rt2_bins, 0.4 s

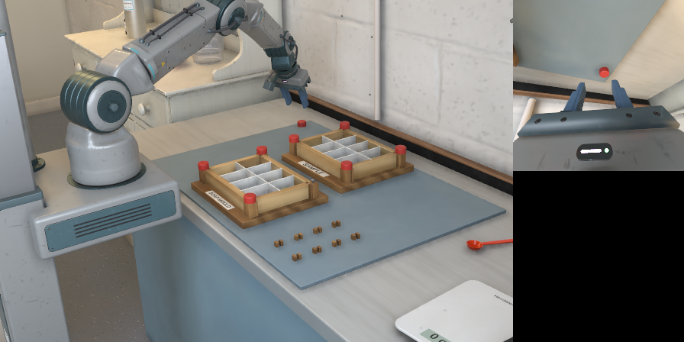R 762 321 105, 40 23 -89, -43 90 4, 46. Base. Camera -344 -1343 742, 46 80 -39, 85 -52 -5

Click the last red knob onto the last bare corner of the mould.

0 152 151 102 127 120 138 148 128 128 128
